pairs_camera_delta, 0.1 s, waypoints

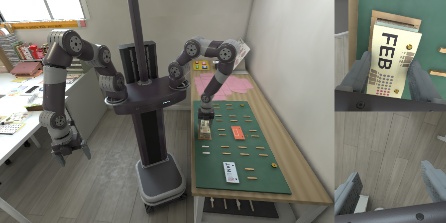R -394 206 746, 5 80 60, 94 -24 23, 94. L 243 90 1119, 6 80 60, 99 2 -12, 58. Base. Camera 1621, -5 -80 -59

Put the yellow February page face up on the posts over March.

R: position x=+1 y=+0 z=+0 | L: position x=+0 y=+4 z=+4 rotation rx=+0.0 ry=-0.1 rz=+0.1 grip=-1 | base forward=+0 left=+0 turn_left=-0.1
